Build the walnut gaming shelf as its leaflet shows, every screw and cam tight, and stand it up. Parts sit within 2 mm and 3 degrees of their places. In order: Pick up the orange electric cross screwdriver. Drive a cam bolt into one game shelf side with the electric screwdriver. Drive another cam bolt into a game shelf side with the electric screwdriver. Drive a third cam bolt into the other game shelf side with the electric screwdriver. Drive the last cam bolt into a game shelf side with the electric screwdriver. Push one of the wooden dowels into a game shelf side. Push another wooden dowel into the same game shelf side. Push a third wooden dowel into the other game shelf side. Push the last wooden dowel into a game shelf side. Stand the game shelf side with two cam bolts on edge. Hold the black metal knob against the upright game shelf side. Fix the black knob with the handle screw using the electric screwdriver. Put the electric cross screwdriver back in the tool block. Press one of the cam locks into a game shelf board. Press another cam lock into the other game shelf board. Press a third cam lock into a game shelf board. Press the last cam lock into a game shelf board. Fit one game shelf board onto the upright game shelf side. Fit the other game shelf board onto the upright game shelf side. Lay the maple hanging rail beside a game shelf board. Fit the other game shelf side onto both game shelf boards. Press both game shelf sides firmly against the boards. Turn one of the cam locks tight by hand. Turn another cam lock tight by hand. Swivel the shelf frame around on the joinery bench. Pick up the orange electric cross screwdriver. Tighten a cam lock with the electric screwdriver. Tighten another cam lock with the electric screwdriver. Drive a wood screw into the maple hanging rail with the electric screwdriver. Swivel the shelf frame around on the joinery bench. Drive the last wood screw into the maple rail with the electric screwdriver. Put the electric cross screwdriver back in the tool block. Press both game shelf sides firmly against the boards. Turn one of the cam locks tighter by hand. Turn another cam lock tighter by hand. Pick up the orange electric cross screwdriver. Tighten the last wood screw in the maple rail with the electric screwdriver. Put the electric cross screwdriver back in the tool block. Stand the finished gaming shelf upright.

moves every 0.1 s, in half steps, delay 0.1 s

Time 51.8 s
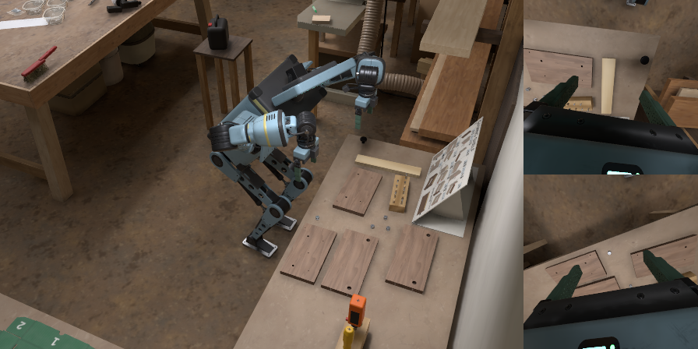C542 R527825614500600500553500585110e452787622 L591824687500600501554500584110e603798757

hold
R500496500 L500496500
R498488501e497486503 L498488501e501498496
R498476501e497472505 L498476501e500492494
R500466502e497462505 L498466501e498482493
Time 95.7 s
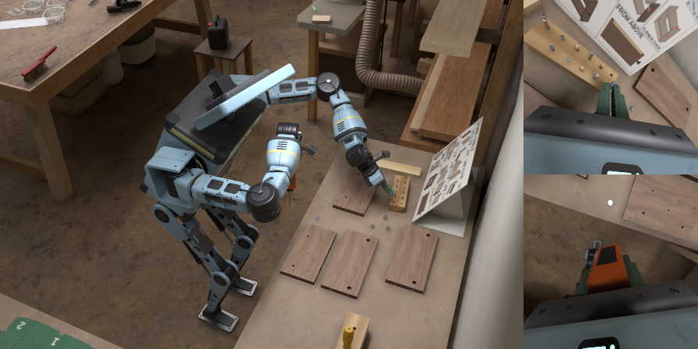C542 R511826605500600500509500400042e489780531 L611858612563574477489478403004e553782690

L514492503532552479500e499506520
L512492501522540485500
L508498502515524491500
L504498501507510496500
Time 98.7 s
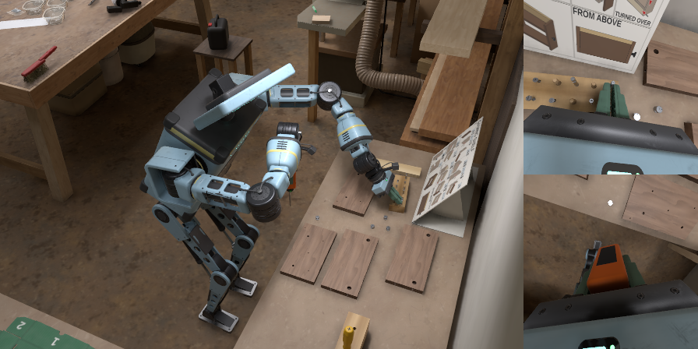C542 R511826605500600500509500400042e489779531 L619868609564570470457500409004e554790686

L500510502
hold
hold
hold
hold
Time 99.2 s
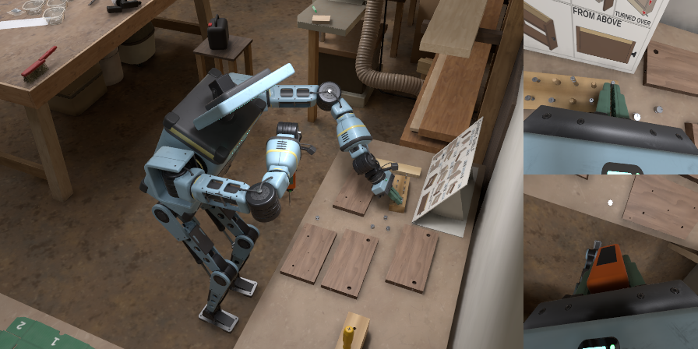C542 R511826605500600500509500400042e489779531 L619868609565570470458500409004e554791686

L500508502
L501508504
L501508502
L502510500
hold
L500508500
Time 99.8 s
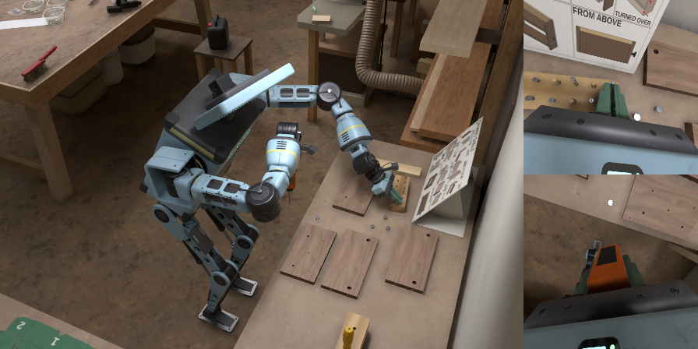C542 R510826605500600500509500400042e489779531 L619868609565570470458500409004e554791686

L498508500
L498510500
L498508501501500502500
hold
L495510503
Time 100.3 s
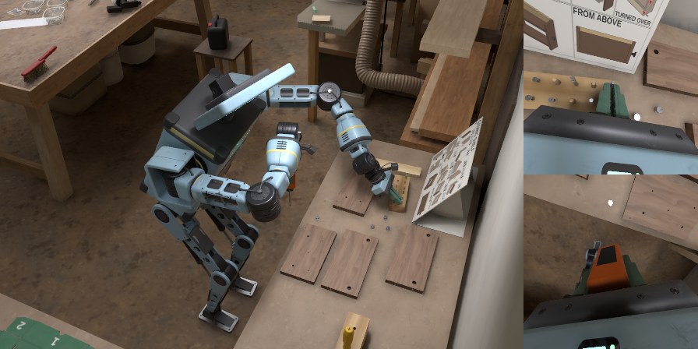C542 R511826605500600500509500400042e489779531 L619868609565570470458500409004e554790686

L495510505
L497510505
L499510506
L500510506
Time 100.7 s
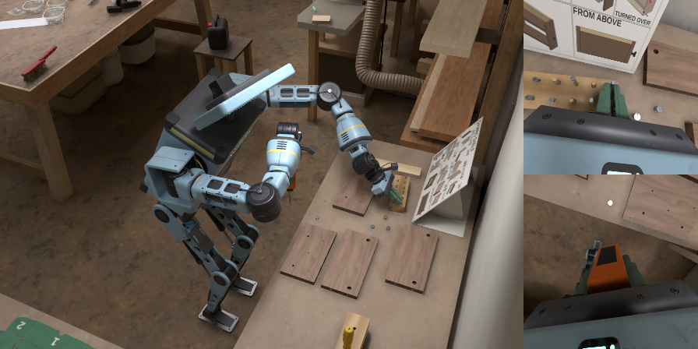C542 R511826605500600500509500400042e489779531 L619868609565570470457500409004e554791686

hold
L502510507
L504510507
L507510506
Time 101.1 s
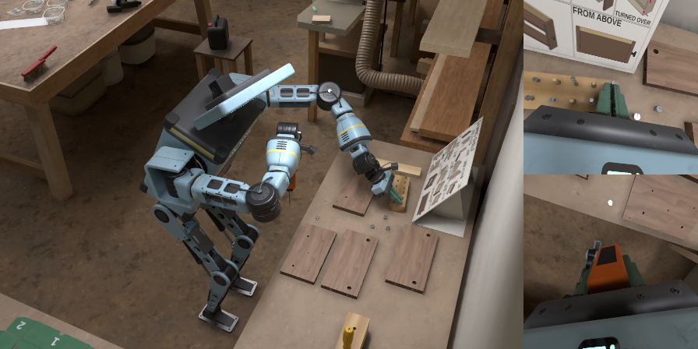C542 R511826605500600500509500400042e489779531 L619868609565570469457500410004e554791687

L507510504
hold
L506508501
L504508499
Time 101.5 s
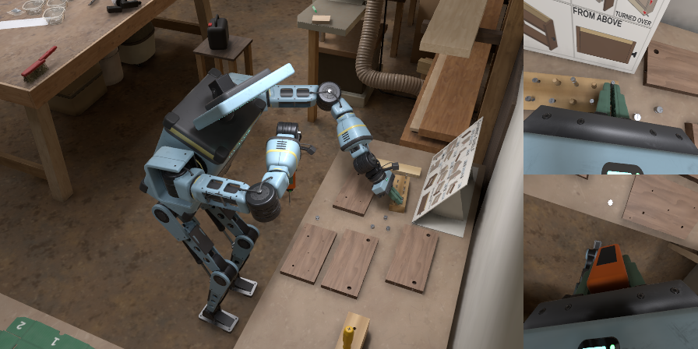C542 R510826605500600500509500400042e489779531 L619868609564570469457500410004e554790686

L502510499
L499510498
L497508497
L495508497
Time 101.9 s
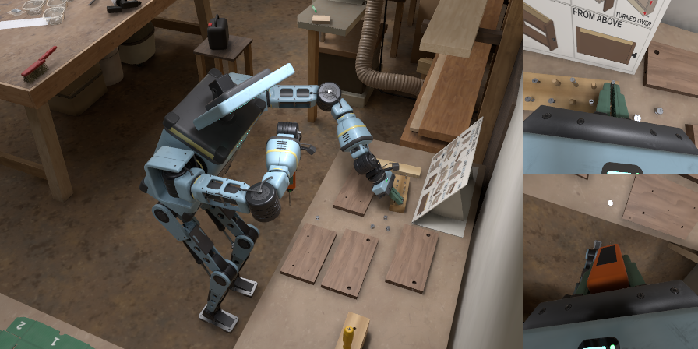C542 R511826605500600500509500400042e489779531 L619868609565570470458500409004e554791685

L491510496
L488510497
L488508497
L490508500
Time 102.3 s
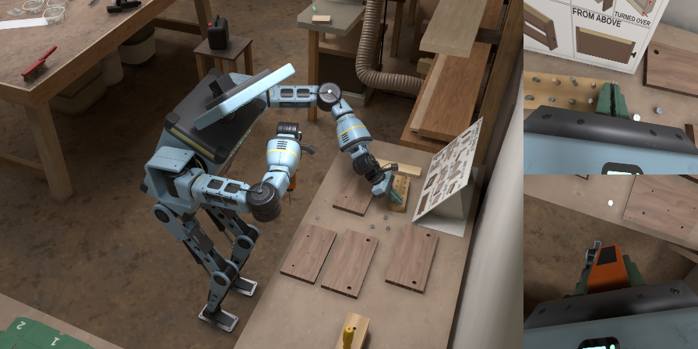C542 R511826605500600500509500400042e489779531 L618868609565570470458501409005e554791686

L491510502
L495510505
L497510505
L498510508
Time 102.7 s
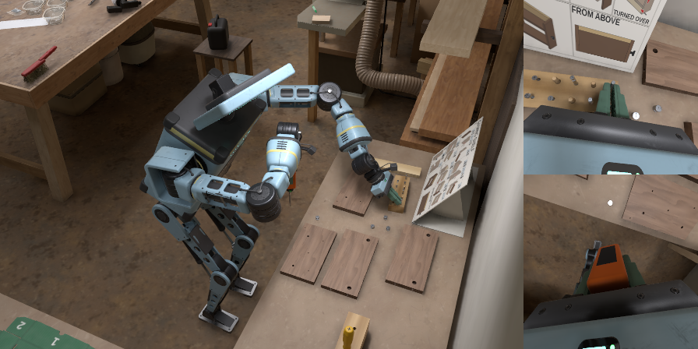C542 R511826605500600500509500400042e489779531 L618868609565570470458500409004e554791686

L498510510
L499510512
L503510513
L505510512
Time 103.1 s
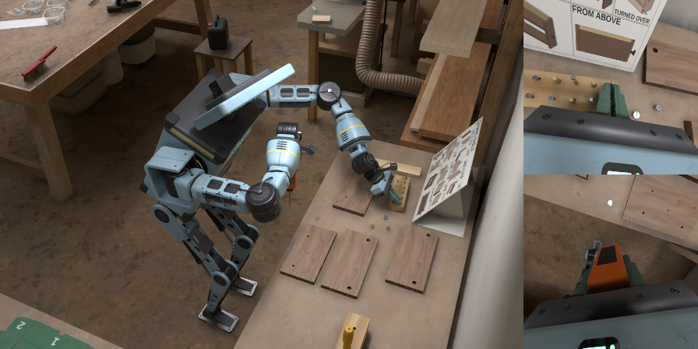C542 R511826605500600500509500400042e489779531 L618868609565570469457500410004e554791687

L508510510
L510510511
L510510509
L511510507
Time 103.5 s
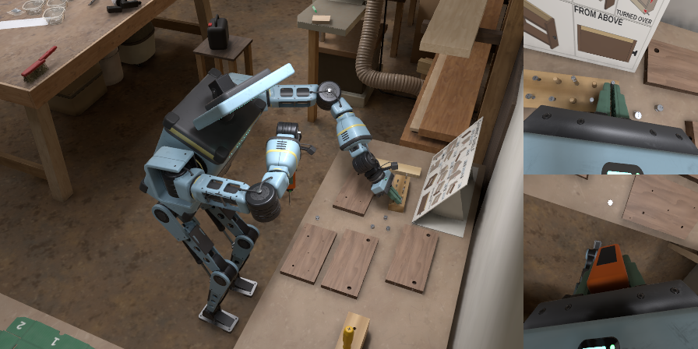C542 R510826605500600500509500400042e489779531 L618868610564570469457500410004e554791687

L507510504
L506510501
L506510501
L506510500
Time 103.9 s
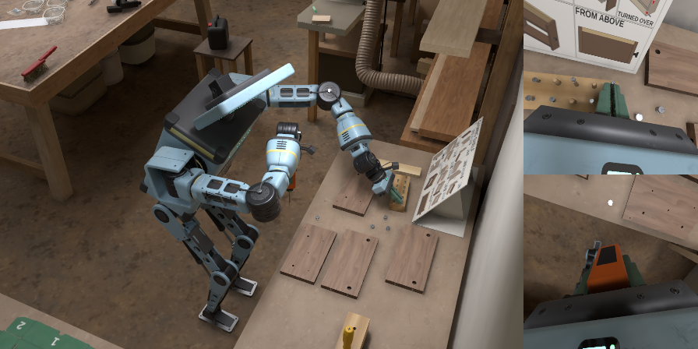C542 R510826605500600500509500400042e489779531 L619868610564570470457500410005e554791687

L505508497
hold
L501510496
L500510494
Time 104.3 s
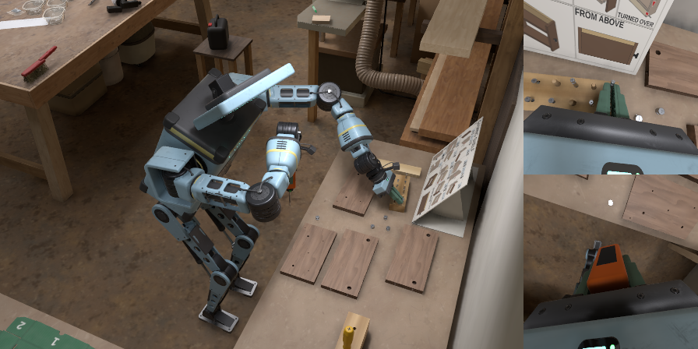C542 R511826605500600500509500400042e489779531 L620868610565570470458500409004e554791686

L498508491
L496508491
L496508491
L494508490
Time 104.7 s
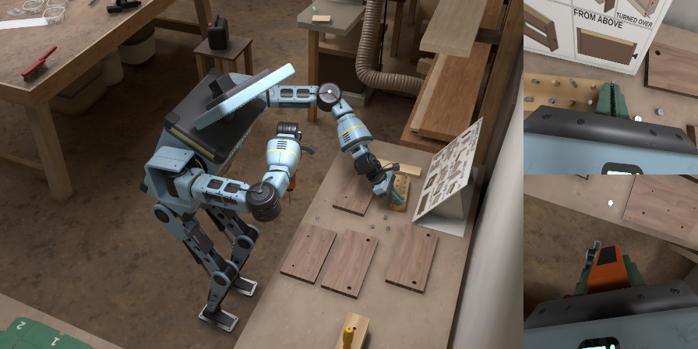C542 R511826605500600500509500400042e489779531 L620868609565570471458501409004e554791685

L493508494
L492508498
L492510500
L493510502
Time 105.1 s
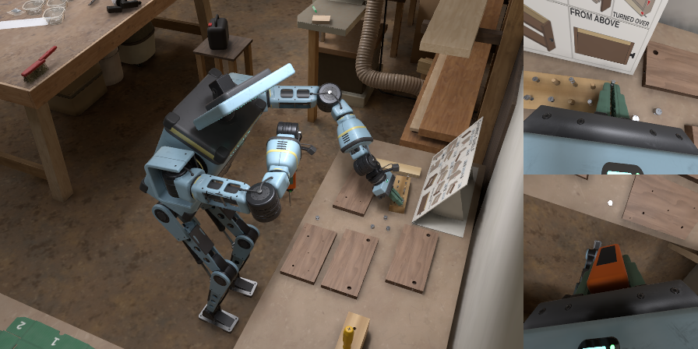C542 R511826605500600500509500400042e489779531 L619868608565570470458501409004e554791685

L491510504
hold
L493510504
L495510505
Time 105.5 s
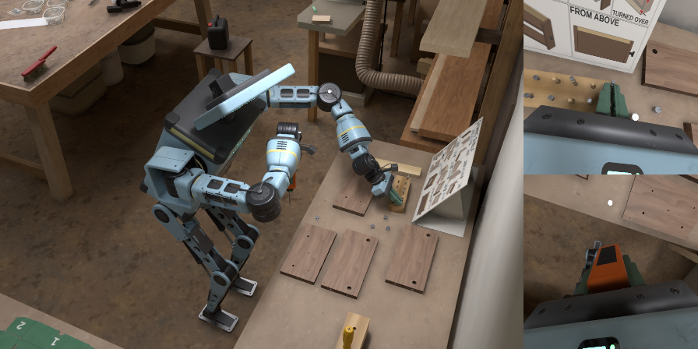C542 R511826605500600500509500400042e489779531 L618868608565570470458500409004e554791686

L494510507
hold
L496510507
L496510507
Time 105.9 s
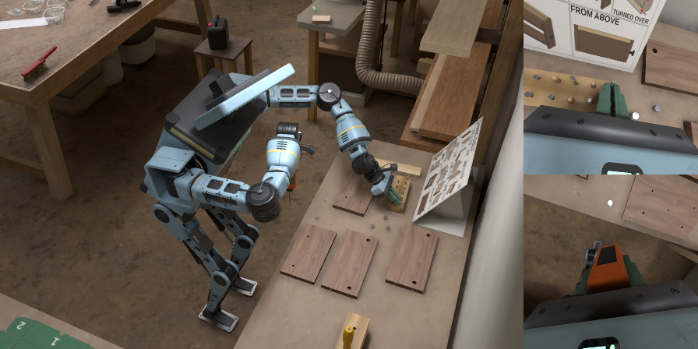C542 R511826605500600500509500400042e489779531 L618868609565570470458500409004e554791686

L496510509
L498510510
L500510508
L502510509
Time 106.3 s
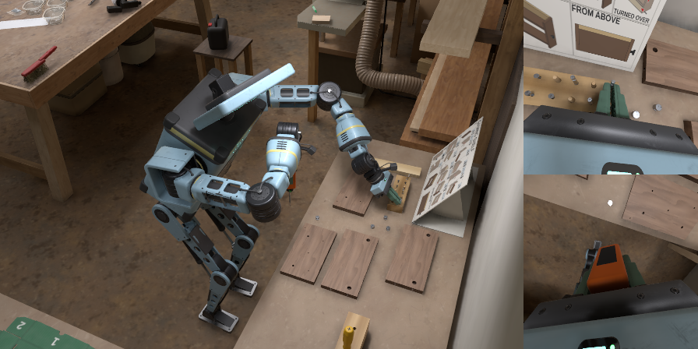C542 R511826605500600500509500400042e489779531 L617868609565570469457500410004e554791687

L501510511
L503510513
L505510512
hold
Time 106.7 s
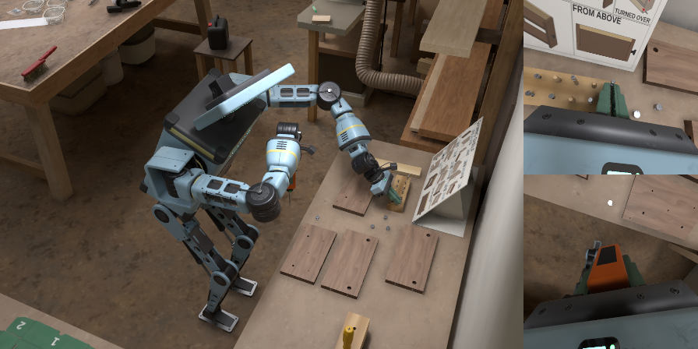C542 R511826605500600500509500400042e489779531 L618868610565570469457500410004e554791688

L506510508
hold
L507510506
L505510503
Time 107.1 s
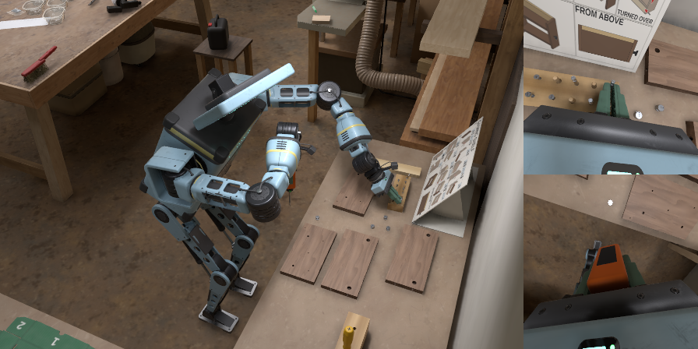C542 R510826605500600500509500400042e489779531 L618868610564570469457500410004e554791688

L507510504
L508508502
L508508502
L508510502
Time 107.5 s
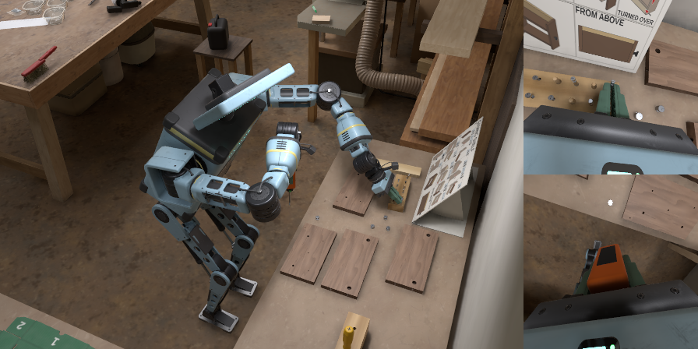C542 R510826605500600500509500400042e489779531 L619868610564570470457500409004e554791687

L506510500
L504508499
L502508499
L503508497
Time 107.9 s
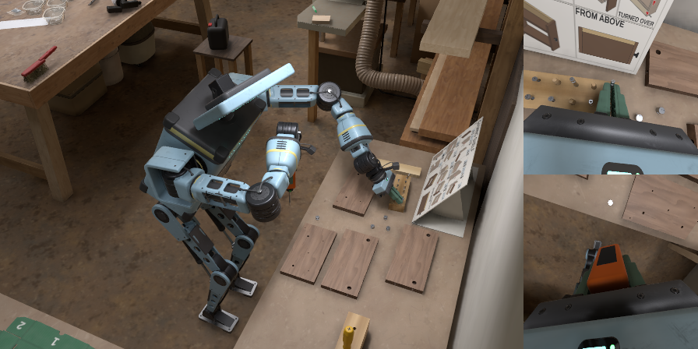C542 R510826605500600500509500400042e489779531 L620868610564570470458500409004e554791686

L501508494
hold
L500508494
L500508492
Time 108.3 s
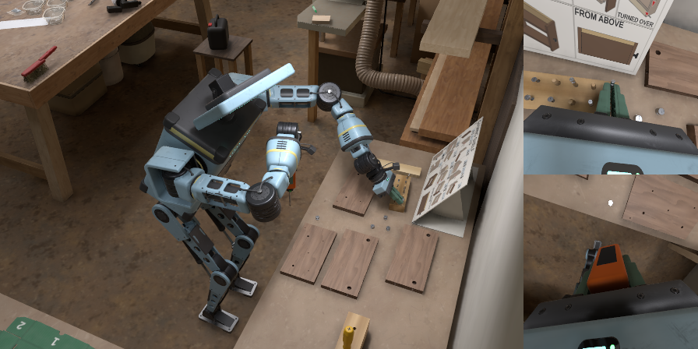C542 R511826605500600500509500400042e489779531 L620868610565570470458500409004e554791686

L498510493
L495510495
hold
L493508496
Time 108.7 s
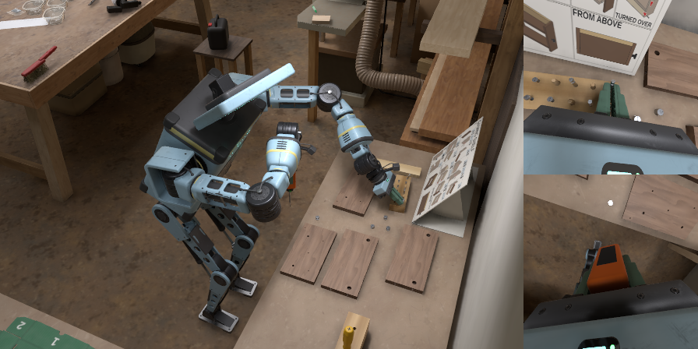C542 R511826605500600500509500400042e489779531 L620868609565570471458501409004e554791685

L491508496
L493510496
L493510496
hold
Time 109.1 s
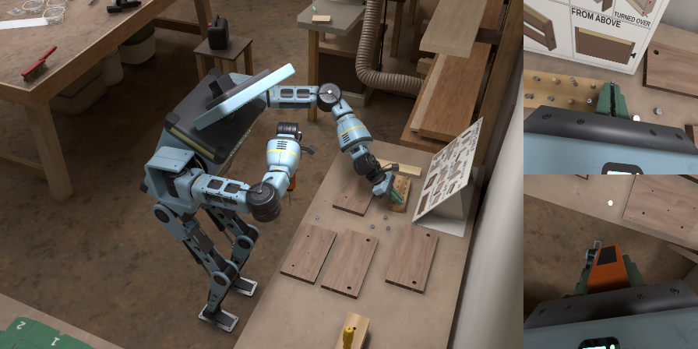C542 R511826605500600500509500400042e489779531 L619868608565570471458501409004e554791685

L490508498
hold
L493510502
hold
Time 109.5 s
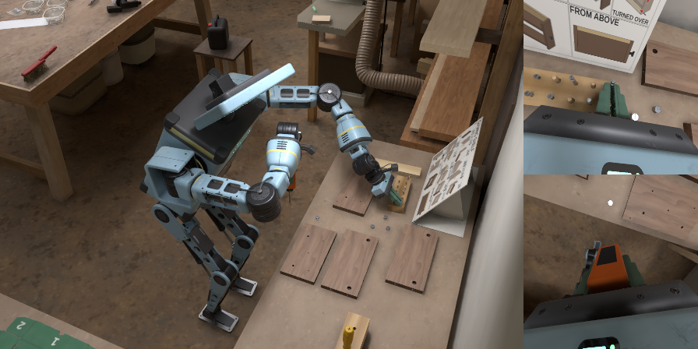C542 R511826605500600500509500400042e489779531 L618868608565570470458500409004e554791685

L497510505
L496510509
L497510512
L499510512
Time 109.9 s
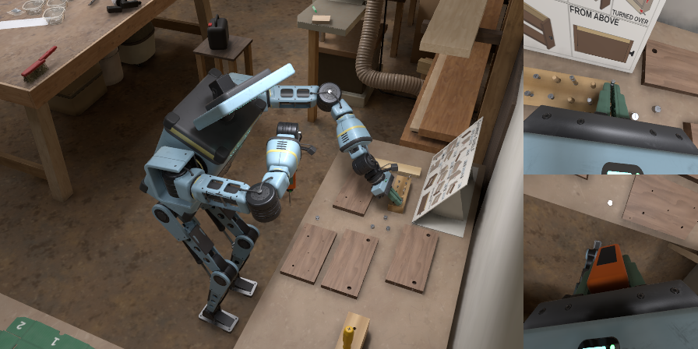C542 R511826605500600500509500400042e489779531 L618868609565570470457500409004e554791687

L501510511
L504510509
L508510508
hold
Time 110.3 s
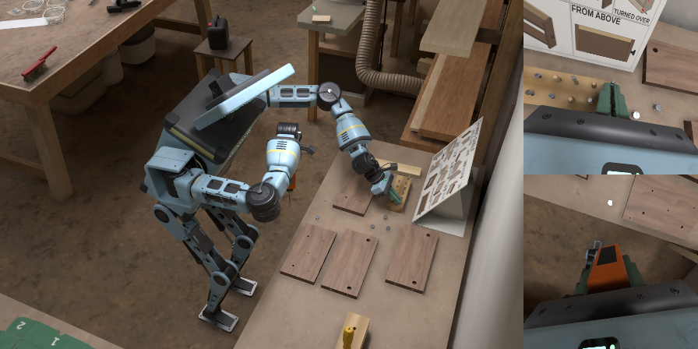C542 R510826605500600500509500400042e489779531 L618868609564570469457500410004e554791687

L505510505502502500500
L505510503
L503510503502498500500
L505510503502494500500
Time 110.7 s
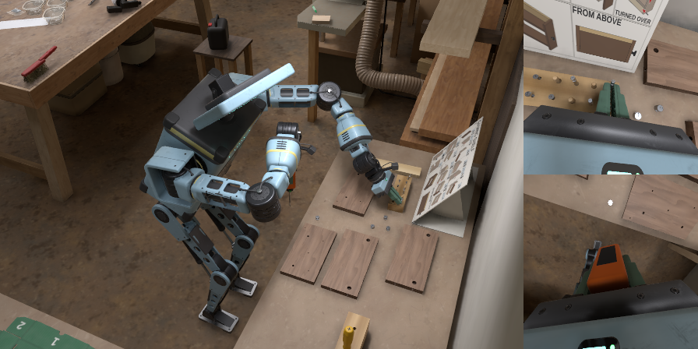C542 R510826605500600500509500400042e489779531 L619868610564570469456500410004e554791687

L506508501501492502500
L504508501500498502500
L502510499500504500500
L502510500500506500500
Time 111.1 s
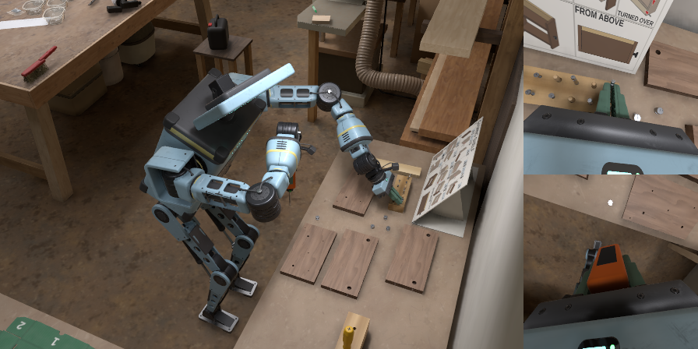C542 R511826605500600500509500400042e489779531 L619868609565570470458500409004e554791686

L500510500
L499508498502496500500
L498510500502492500500
hold
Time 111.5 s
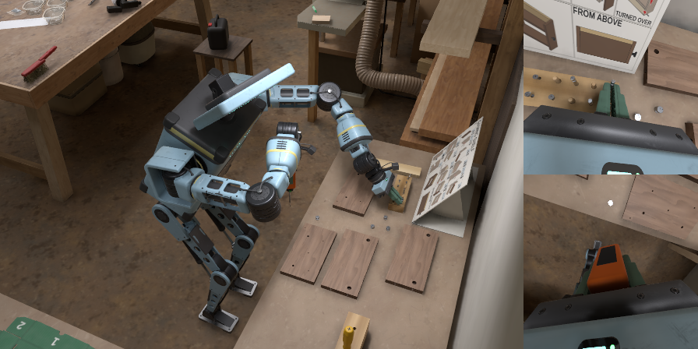C542 R511826605500600500509500400042e489779531 L619868609565570471459500409004e554791686

L497508497501504502500
L496508499501510502500
L496510501500506502500
L496510501500498502500
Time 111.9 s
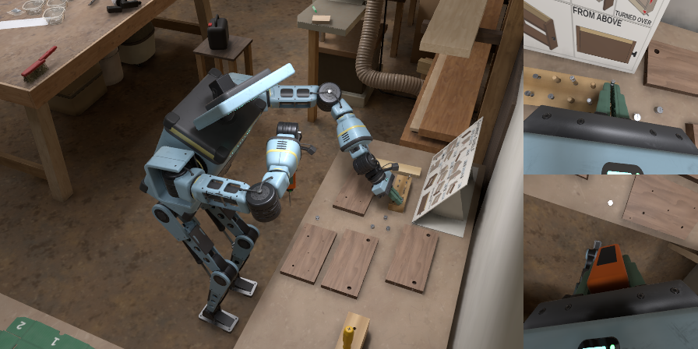C542 R511826605500600500509500400042e489779531 L619868609564570470457500410004e554791686

L495510503501494502500
L497510503501494502500
L497510503501502502500
L498510501501508502500
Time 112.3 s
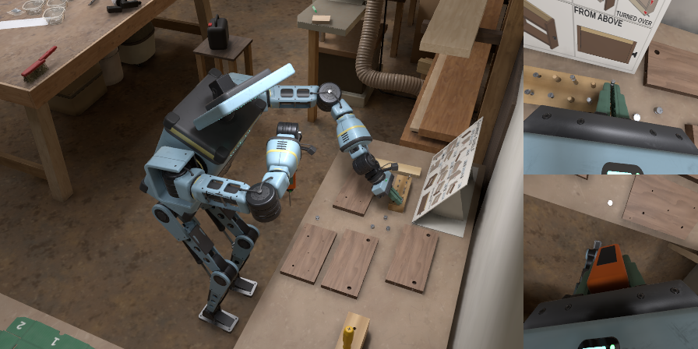C542 R511826605500600500509500400042e489779531 L619868609565570471459500409004e554791686

L497510503
L499510504501498502500
L501510504501494502500
L500510502501494502500
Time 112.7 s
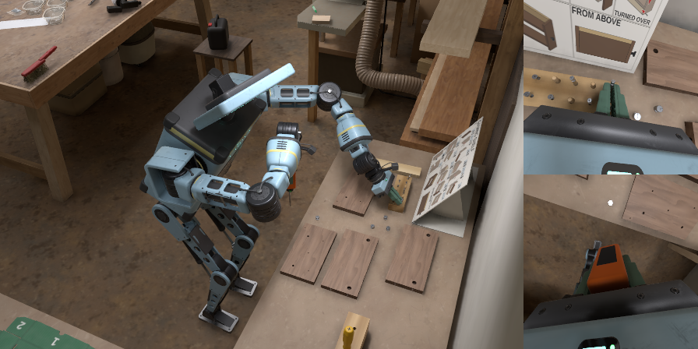C542 R511826605500600500509500400042e489779531 L619868609564570469457500410004e554791687

L500510502502498500500
L500510500502506500500
hold
L498510501
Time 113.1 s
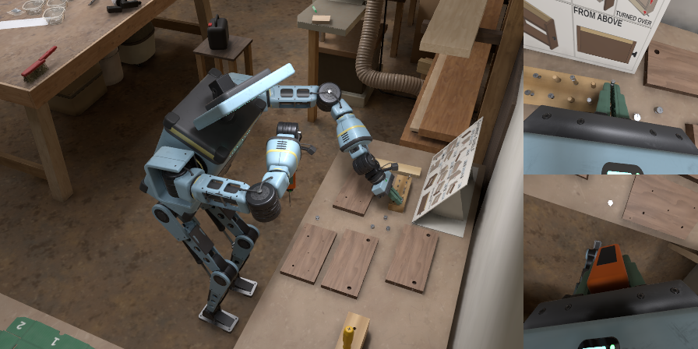C542 R511826605500600500509500400042e489779531 L619868609565570470457500409004e554791687

L498510501501496502500
L498510500501492502500
L496510501500496502500
L495510503500506502500
